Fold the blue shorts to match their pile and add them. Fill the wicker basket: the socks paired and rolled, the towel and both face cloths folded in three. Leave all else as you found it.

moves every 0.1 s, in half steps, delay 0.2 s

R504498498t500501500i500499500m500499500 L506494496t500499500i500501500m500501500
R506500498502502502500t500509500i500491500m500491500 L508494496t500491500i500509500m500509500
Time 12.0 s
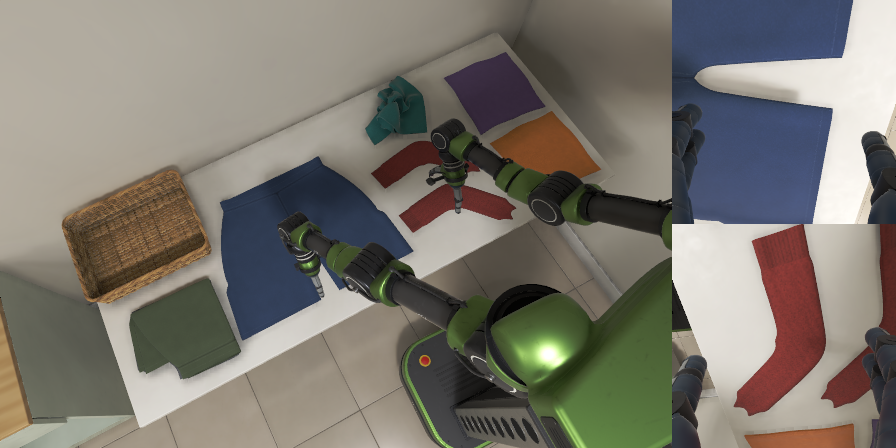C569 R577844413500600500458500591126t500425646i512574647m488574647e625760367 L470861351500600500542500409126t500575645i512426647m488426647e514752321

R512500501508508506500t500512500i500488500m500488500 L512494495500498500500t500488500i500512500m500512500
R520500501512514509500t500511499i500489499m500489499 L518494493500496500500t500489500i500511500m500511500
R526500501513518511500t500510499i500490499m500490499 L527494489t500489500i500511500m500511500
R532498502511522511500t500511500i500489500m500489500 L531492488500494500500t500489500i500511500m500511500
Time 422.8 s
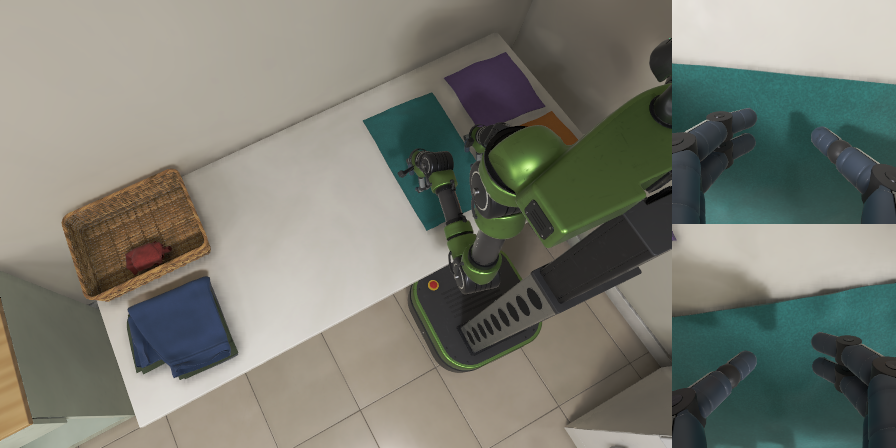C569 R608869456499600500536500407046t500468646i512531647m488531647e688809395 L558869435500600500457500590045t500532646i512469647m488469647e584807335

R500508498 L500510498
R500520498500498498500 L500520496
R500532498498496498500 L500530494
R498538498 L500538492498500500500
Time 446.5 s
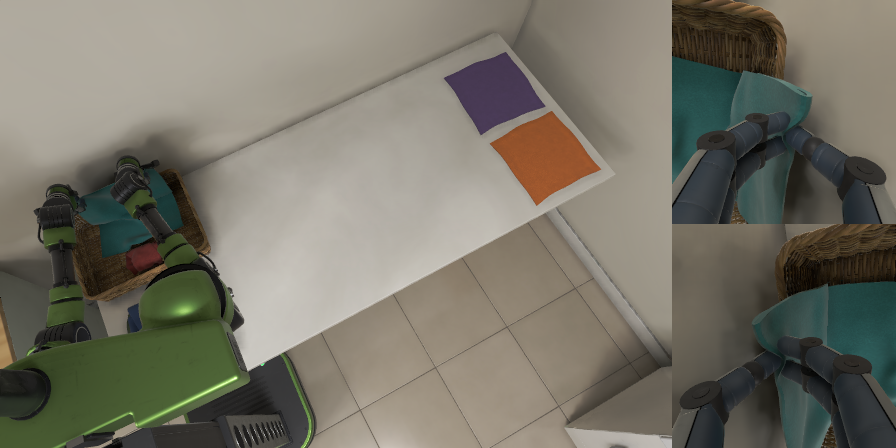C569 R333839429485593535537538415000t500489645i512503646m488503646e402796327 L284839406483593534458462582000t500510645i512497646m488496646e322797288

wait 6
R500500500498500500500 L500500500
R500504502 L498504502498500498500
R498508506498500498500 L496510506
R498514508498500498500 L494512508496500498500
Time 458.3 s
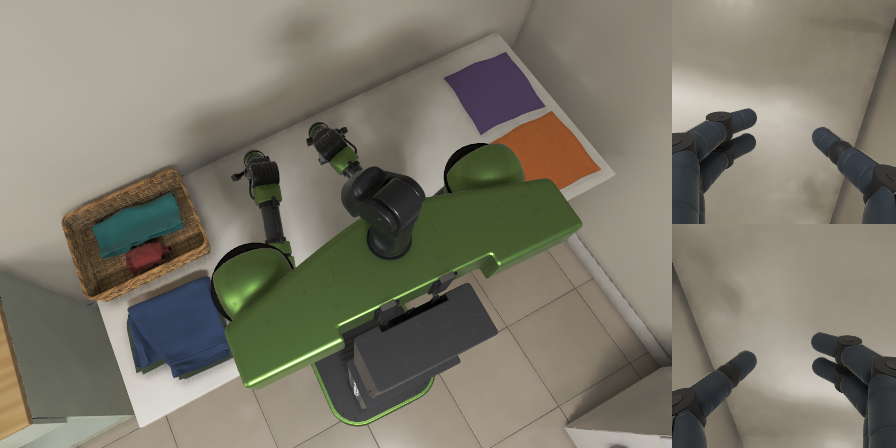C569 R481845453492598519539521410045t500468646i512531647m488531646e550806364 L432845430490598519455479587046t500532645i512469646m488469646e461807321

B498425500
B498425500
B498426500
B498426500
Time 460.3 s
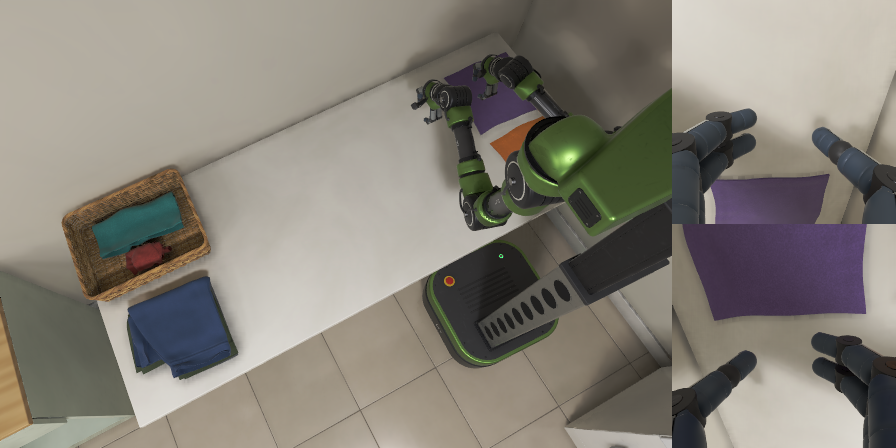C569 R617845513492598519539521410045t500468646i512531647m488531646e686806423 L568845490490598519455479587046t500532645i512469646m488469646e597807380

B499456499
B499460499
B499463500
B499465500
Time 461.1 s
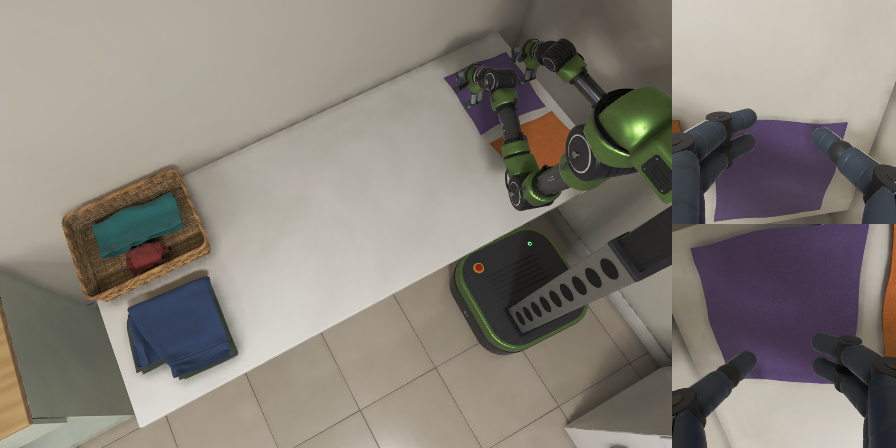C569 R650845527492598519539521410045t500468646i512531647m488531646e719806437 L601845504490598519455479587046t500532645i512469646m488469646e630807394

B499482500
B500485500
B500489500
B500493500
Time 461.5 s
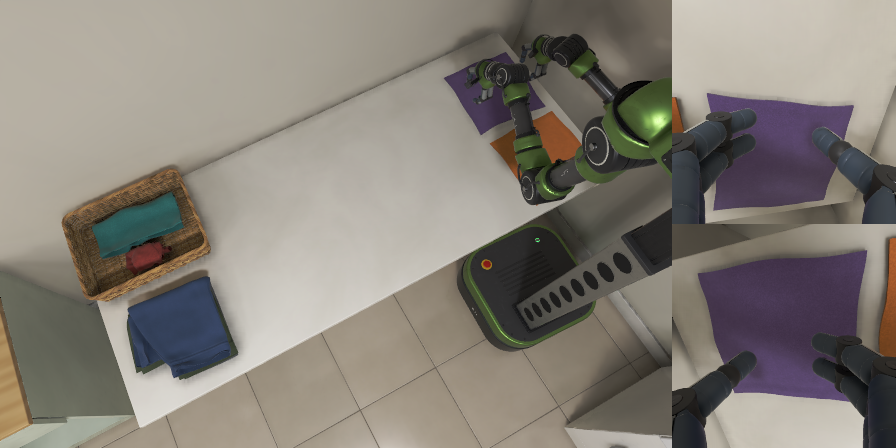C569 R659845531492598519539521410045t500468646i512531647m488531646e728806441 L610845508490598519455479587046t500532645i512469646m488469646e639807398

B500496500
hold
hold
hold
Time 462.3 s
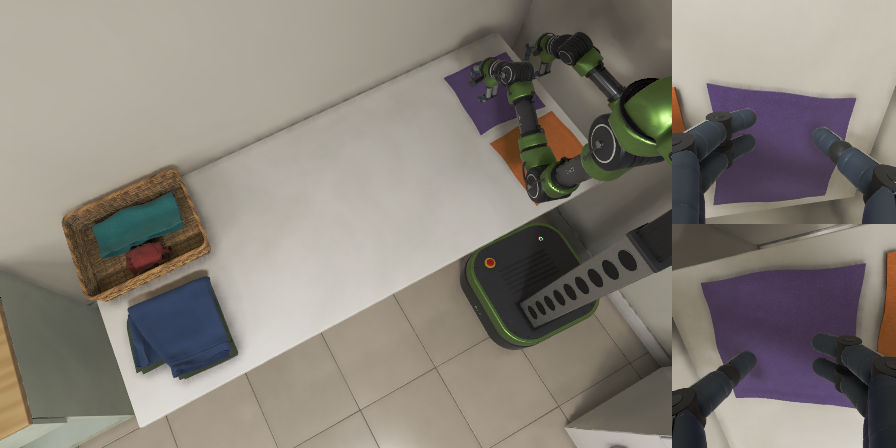C569 R662845532492598519539521410045t500468646i512531647m488531646e731806442 L613845509490598519455479587046t500532645i512469646m488469646e642807399

R525544511490500495500 L525542511490500495500
R531558514486500495500 L531558516486500493500
R531568514484502493500 L531568516484500491500
R527572514484502493500 L527570514484502491500
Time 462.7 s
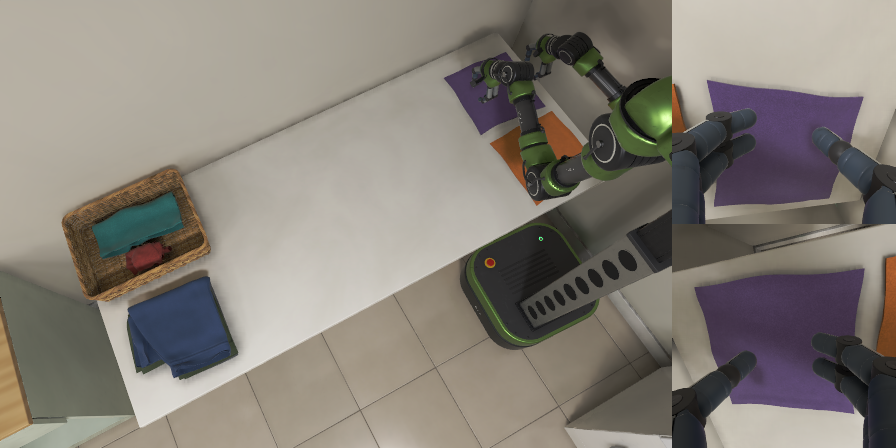C569 R664848533493598516539518410045t500468646i512531647m488531646e731806443 L615849510492598516455482587046t500532645i512469646m488469646e642806401

R520572509484500493500 L518572509486502491500
R512572505486500495500 L510572505486500493500
R506574500488500495500 L504574502488500493500
R502574500490500495500 L502572500490500495500
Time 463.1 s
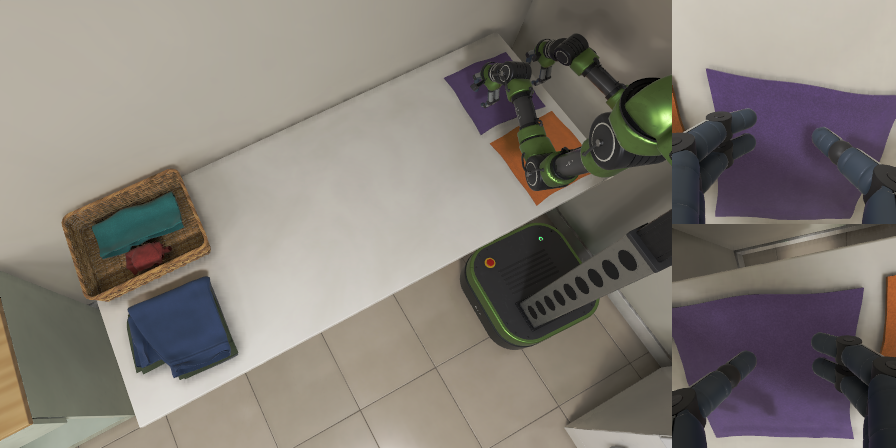C569 R669861536497600507539507408045t500468646i512531647m488531646e730805447 L620861513497600506455493589046t500532645i512469646m488469646e642804408

R500562500492500498500 L502562500494500496500
R502548498494500498500 L500548498496500498500
R502534498 L500534498
R502528496 L500526496
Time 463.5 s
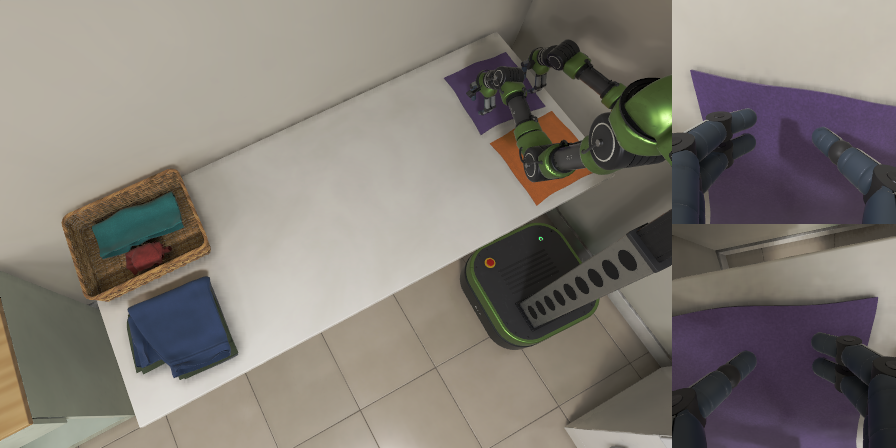C569 R669874536500600499539499408045t500468646i512531647m488531646e727803451 L621874513500600499455501589046t500532645i512469646m488469646e641802414

R500522498 L500520498
R500516498 L500518498
R500510500 L500512498
R500508498 L500508498
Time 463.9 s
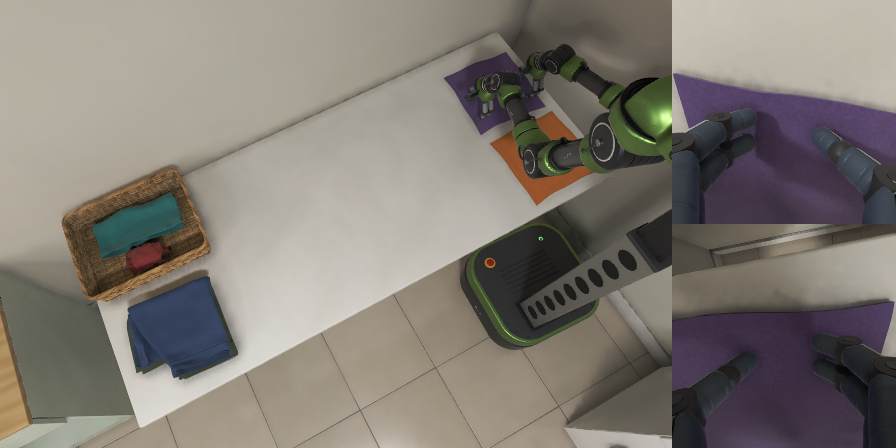C569 R670880536501600498539498408045t500468646i512531647m488531646e726803453 L621880513501600498455502589046t500532645i512469646m488469646e640802415

R500504498
Lt500500501
Li500500501
Rm500499500
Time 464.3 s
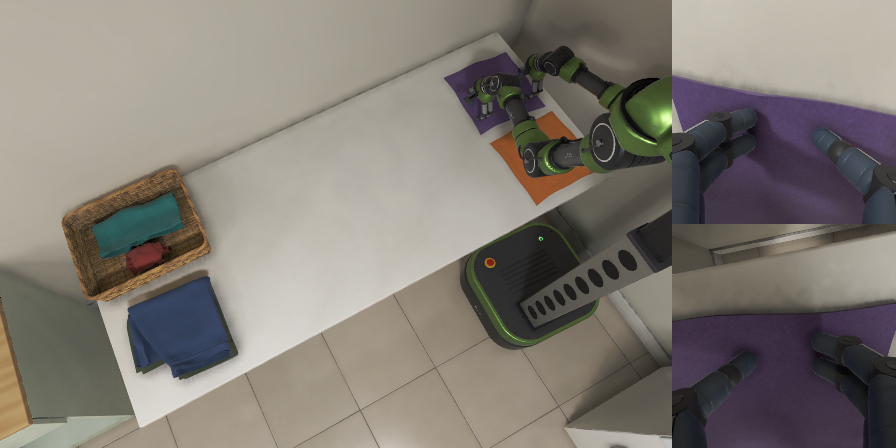C569 R670882536501600498539498408045t500469645i512531647m488531646e725802453 L621882513501600499455501589045t500532645i512470646m488469646e640801416

Rt500499500
Rt500504500i500496500m500496500 Lt500496500i500504500m500504500
Rt500505500i500495500m500495500 Lt500495500i500506500
Lt500495500m500505500
Rt500505500i500495500m500496500 Lt500495500i500506500m500504500
Rt500504500i500495500m500496500 Lt500495500i500506500m500504500
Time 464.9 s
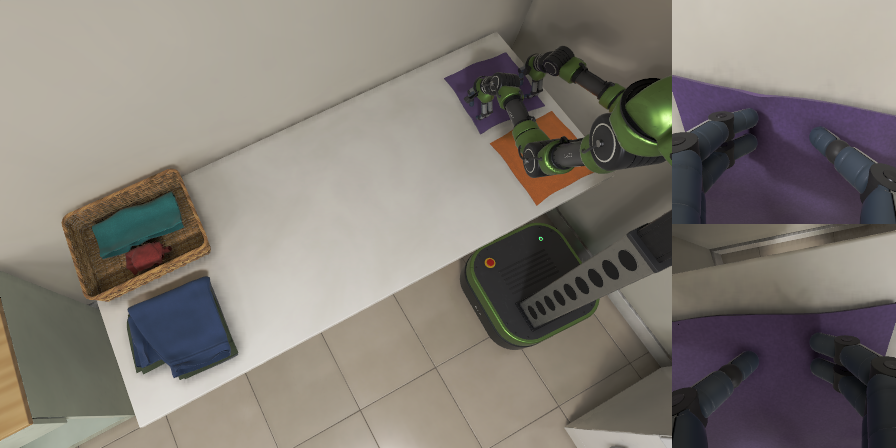C569 R669882536500600499539498408040t500471645i512528646m488528646e725802453 L621882514500600499455501589041t500529646i512472647m488471646e640801416

Rt500504500i500495500m500496500 Lt500495500i500506500m500504500
Rt500504500i500495500m500496500 Lt500495500i500506500m500504501
Rt500504500i500495500m500496500 Lt500495500i500506500m500504501
Rt500504500i500495500m500496500 Lt500495500i500506500m500505500
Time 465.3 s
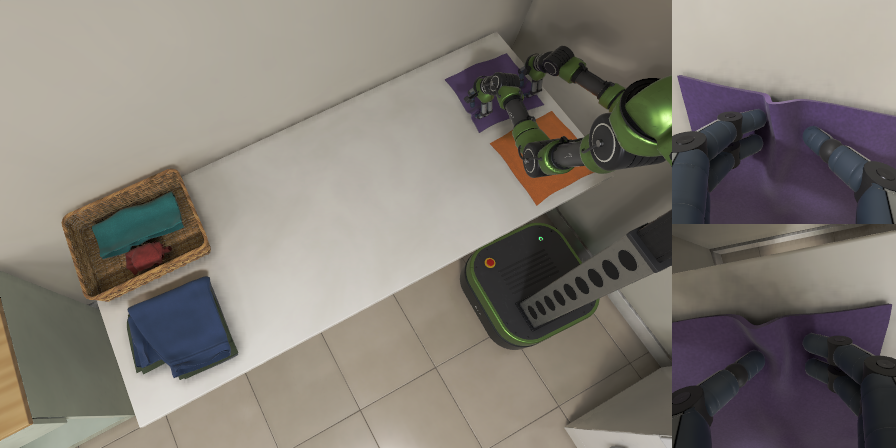C569 R669882536500600499539498408031t500476645i512523646m488524646e725802453 L621882514500600499455501589030t500524646i512478647m488476646e640801416

Rt500504500i500495500m500496500 Lt500495500i500506500m500506500
Rt500504500i500495500m500496500 Lt500495500i500506500m500506500
Rt500504500i500495500m500496500 Lt500495500i500506500m500505500
Rt500504500i500495500m500496500 Lt500495500i500506500m500505500
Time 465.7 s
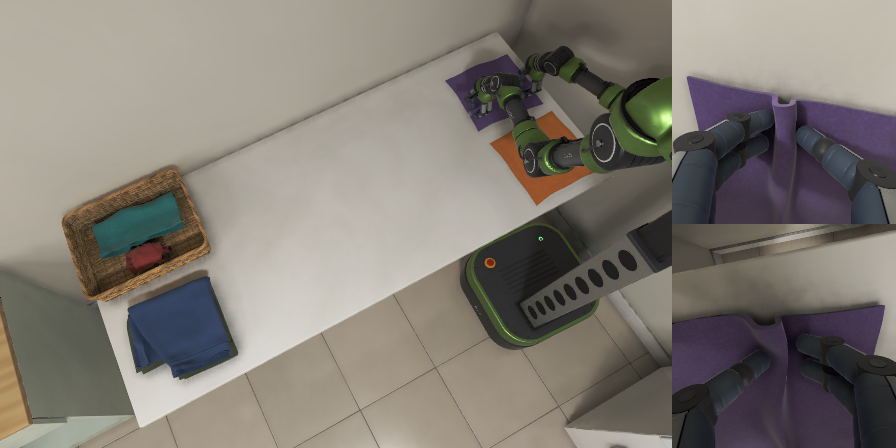C569 R669882536500600498539498408021t500480645i512518646m488519646e725802453 L621882514501600499455501589018t500518645i512484647m488481647e640801416

Rt500504500i500495500m500496500 Lt500495500i500506500m500505500
Rt500504500i500495500m500496500 Lt500494500i500507499m500505500
Rt500504500i500495500m500496500 Lt500499500i500502499m500506500
Rt500504500i500495500m500496500 Lm500506500
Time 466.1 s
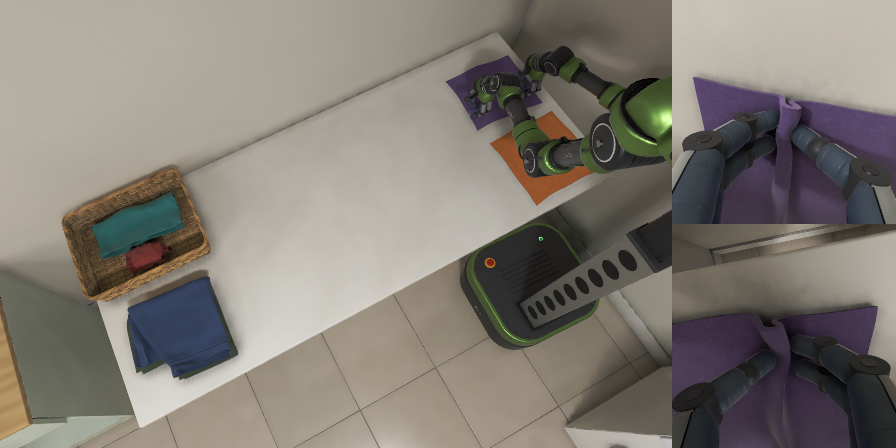C569 R669882536500600498539498408012t500485645i512513646m488515646e725802453 L621881514501600499455501589010t500514646i512488648m488487647e640801416

Rt500504500i500495500m500495500 Lm500507499
Rt500505500i500494500m500495500 Lt500499499m500508499
Rt500500499i500493499m500494500 Lt500491497i500506498m500507497
Rt500499500i500497499m500494500 Lt500480490i500515493m500515492
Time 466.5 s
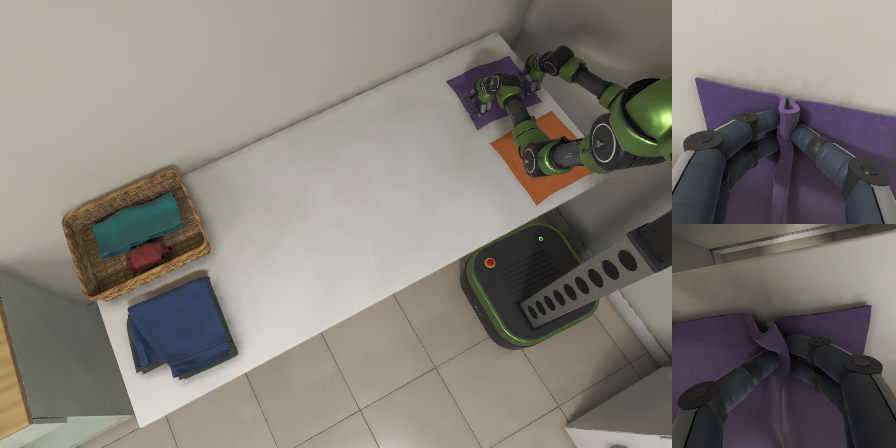C569 R669882536500600498539498408006t500488646i512510647m488512647e725802454 L621881514501600499455501589008t500515646i512489647m488490648e640801416

Rm500494500 Lt500470483i500523488m500523487
Rm500493499 Lt500469481i500524487m500525486
Rm500493499 Lt500472483i500520489
Rt500512495i500489495m500490495
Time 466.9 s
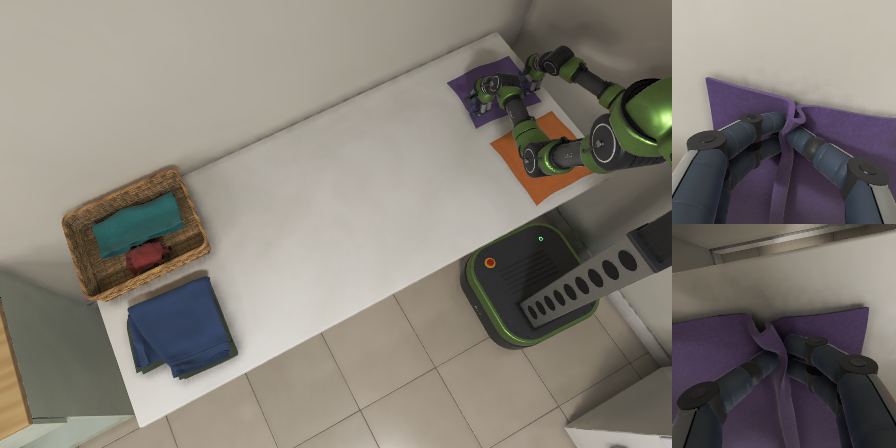C569 R669881536501600498539498408005t500486646i512509648m488508648e725802454 L621882513501600499455501589000t500510644i512494645m488493646e640801416

Rt500524488i500480490m500481490
Rt500532480i500474485m500475484
hold
Ri500475486
Rt500530482m500476486
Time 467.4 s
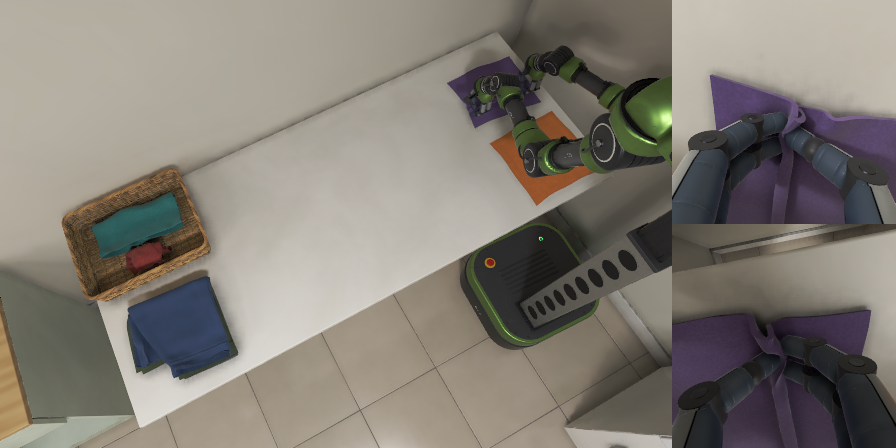C569 R669882536500600498539498408000t500488645i512506646m488504646e725802454 L621882514501600499455501589000t500509644i512494645m488493646e640801416

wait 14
R502496498 L500494496
R502488498 L500486496
R502476498502500500500 L500474498
R502462498 L500462500502500500500
R502450498504500502500 L500450498504500502500
R500440500506500502500 L500442498506500502500
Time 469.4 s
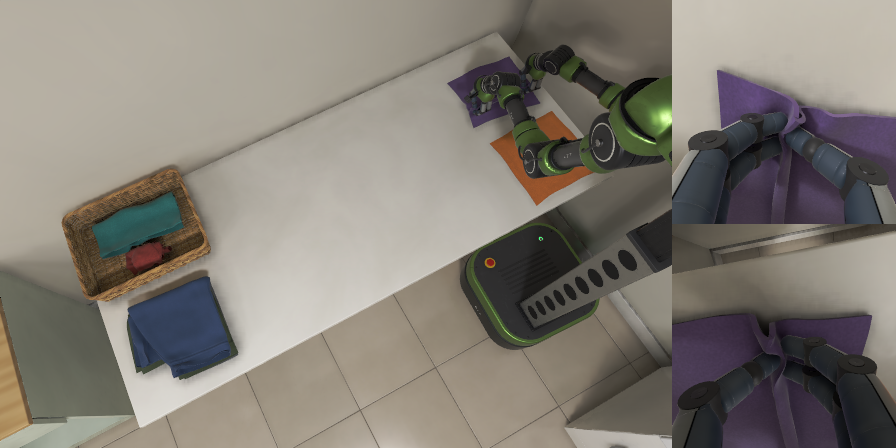C569 R669880536500600498539498408000t500488645i512506646m488504646e726803453 L621880513501600499455502589000t500509644i512494645m488494646e640802415

R500434500508500502500 L500434500508500504500
R498426504510500503500 L498428504510500505500
R498424504510500505500 L498426504510500505500
R498424506512500505500 L498424506510500505500
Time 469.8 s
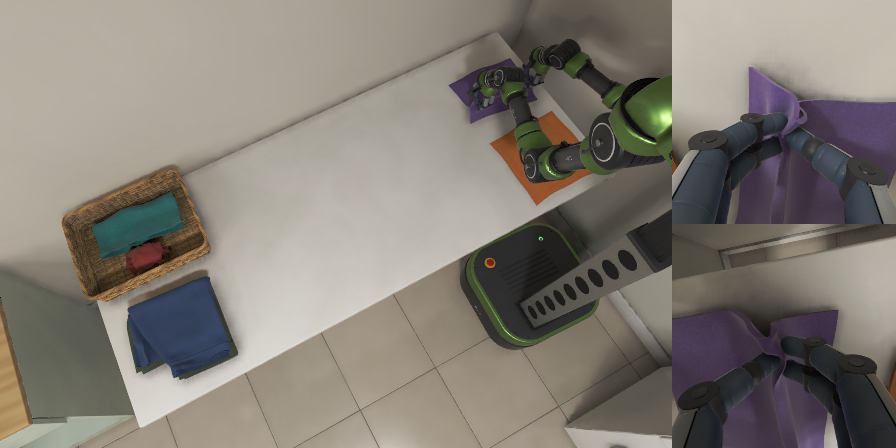C569 R669870536499600502539502408000t500488645i512506646m488504646e728804450 L621870514499600502455498589000t500509644i512495645m488494646e641803412

R498424504512500505500 L498422504510500507500
R500424504512500505500 L498422502510500507500
R500424500512500505500 L500424500510500507500m500523488
R500424498512500505500 L500424500512500507500
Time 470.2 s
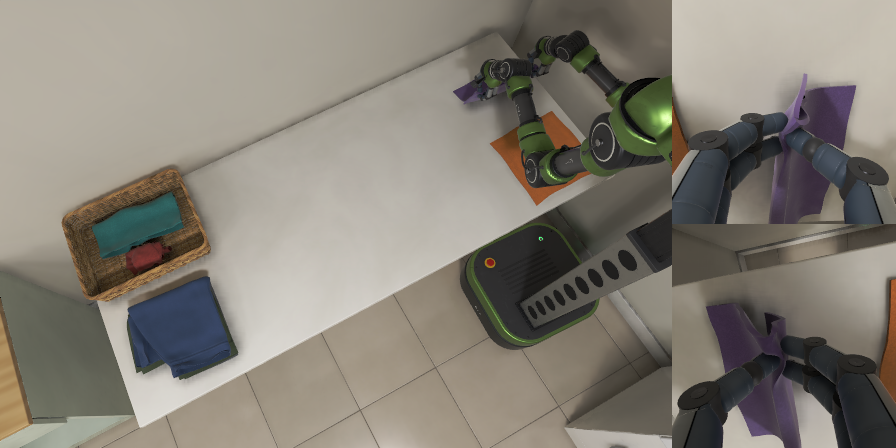C569 R669857538496600509539509408000t500488645i512506646m488504646e730805447 L620857515496600508455491589000t500509644i512495644m488494645e642804409

R500422498512500505500 L500424498512500505500
R502422498510500505500 L500422498512500505500
R502422498510500505500 L500422496510500505500
R502424496510500505500 L502422496510500507500
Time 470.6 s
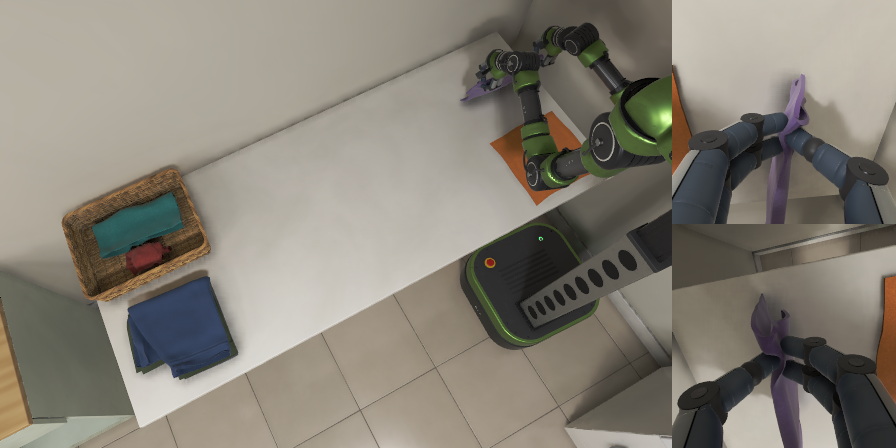C569 R668843538493599516538517409000t500488645i512506646m488504646e731806445 L620843516492599515455483588000t500509644i512495644m488494645e642805407

R500424498512500505500 L502424496510500507500
R502424496512500505500 L500424496512500507500
R502422496512500505500 L500424498510500505500
R502422496510500505500 L500424496510500505500
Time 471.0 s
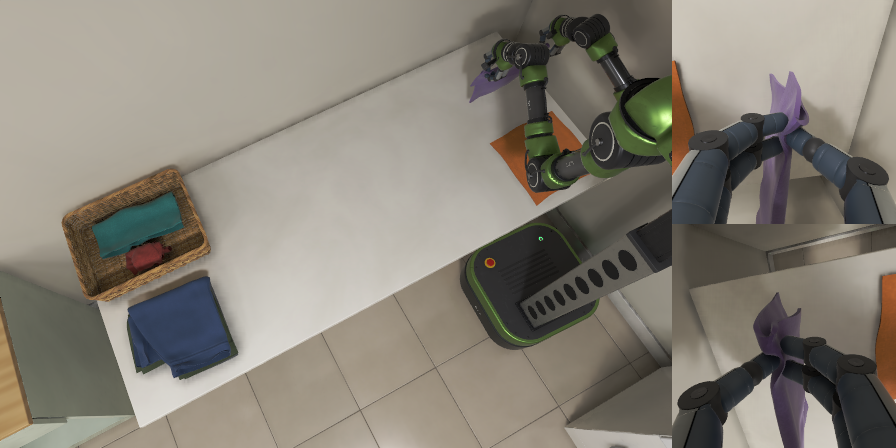C569 R669830538490597522538524411000t500488645i512506646m488504646e731806445 L620830515489597521456476587000t500509644i512495644m488494645e643805406

R502422496508500502500 L502422496508500504500
R502424494508500502500 L502424494508500504500
R502428494508500502500 L504428494508500504500
R502434494508500504500 L504434492508500504500
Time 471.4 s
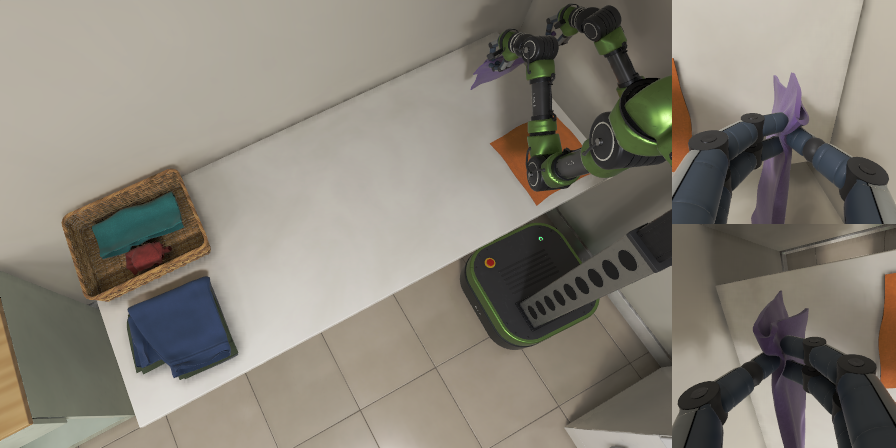C569 R669816538488595528537531412000t500489645i512506646m488504646e730806445 L620816515486595527457469585000t500509644i512495644m488494645e643805407

R502442494506500502500 L502442492
R502452492506500502500 L502450494504500502500
R502462494 L500462494504500502500
R502472496 L500472496
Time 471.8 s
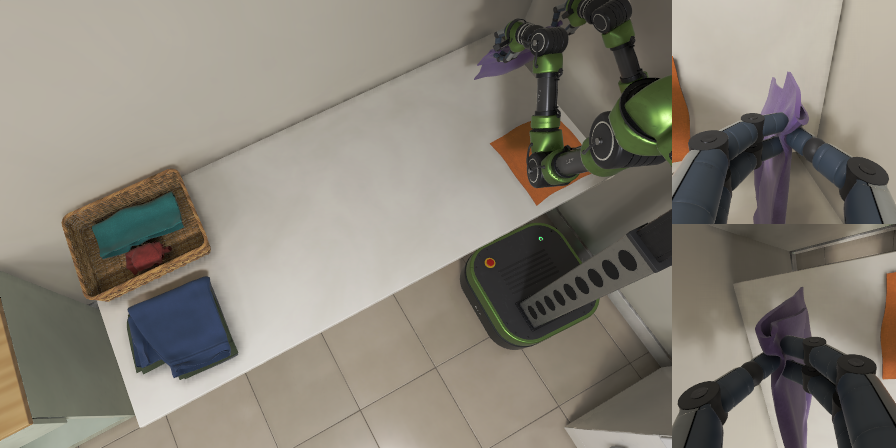C569 R669804537486594532536535414000t500489645i512505646m488504646e729805447 L620804515484594532458465584000t500509644i512495644m488494645e643804409

R502482496502500500500 L500482496
hold
hold
hold
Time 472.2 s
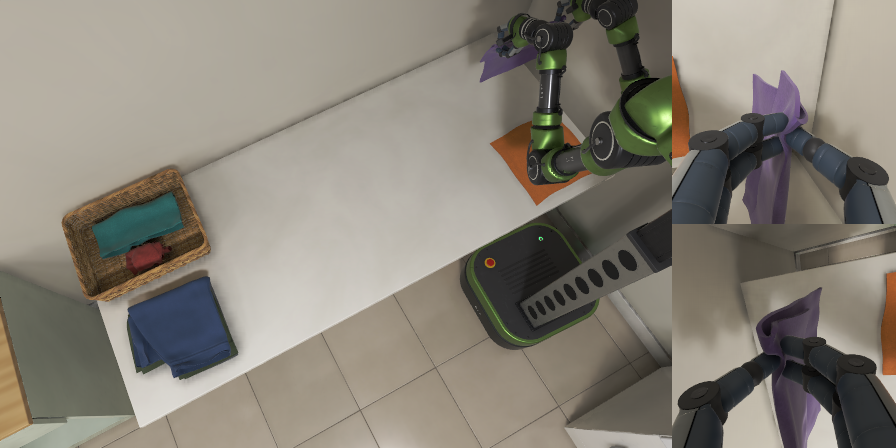C569 R669799537486593534536537415000t500489645i512505646m488504646e728804448 L620799514483593533458463583000t500509644i512495644m488494645e643804411

hold
hold
hold
hold
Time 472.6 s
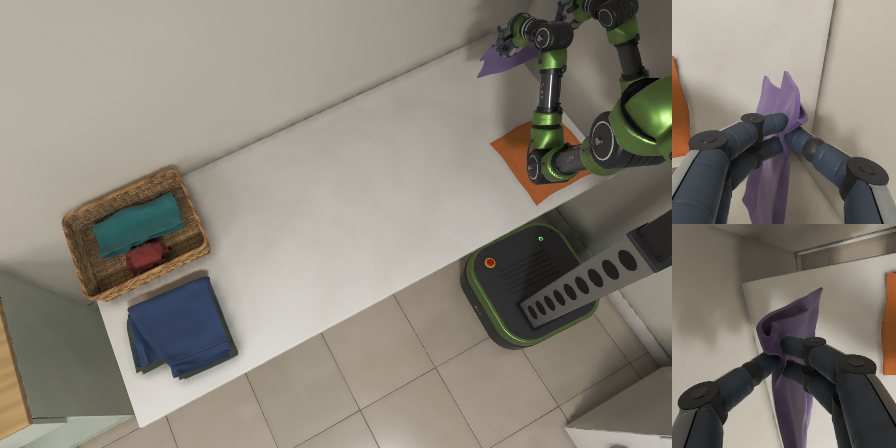C569 R669798537486593535536537415000t500489645i512505646m488504646e728804448 L620798514483593533458463583000t500509644i512495644m488494645e643803411

hold
hold
B500502500
B500505500
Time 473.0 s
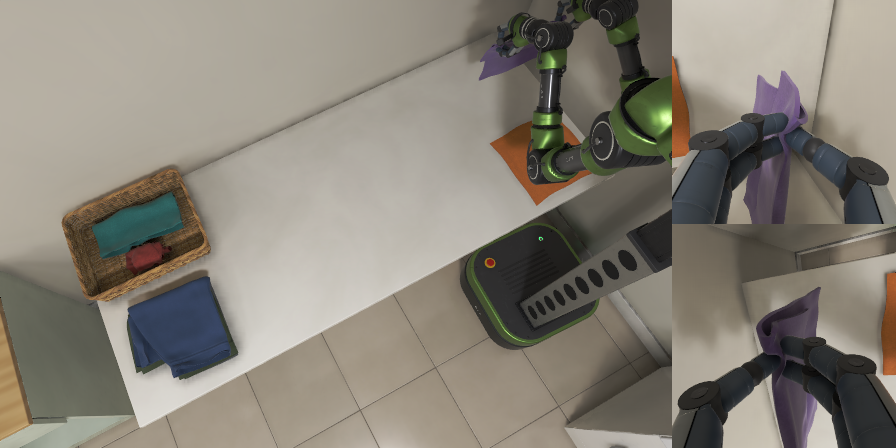C569 R669799537486593535536537415000t500489645i512505646m488504646e728804448 L620798514483593533458463583000t500509644i512495644m488494645e643803411

B500509500
B501512500
B501516500
B501519500
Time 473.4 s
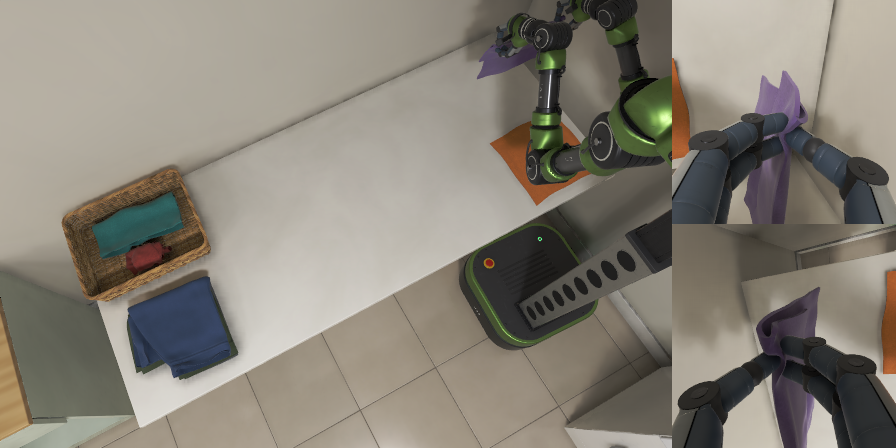C569 R668799536485593534536537415000t500489645i512505646m488504646e726804447 L619798514483593533458463583000t500509644i512495644m488494645e641803410

B501522500
B501526500
B501529500
B501532500
